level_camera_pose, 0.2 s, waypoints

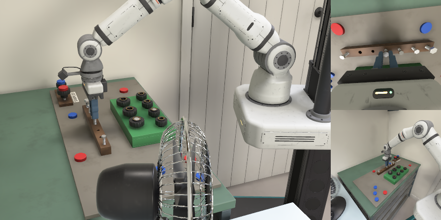R -228 579 1128, -1 100 -1, -36 0 93, 16. Camera 658, 0 45 89, 100 -1 0
R443645532499600499464500593016

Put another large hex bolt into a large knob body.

R443644532499600499464500593007
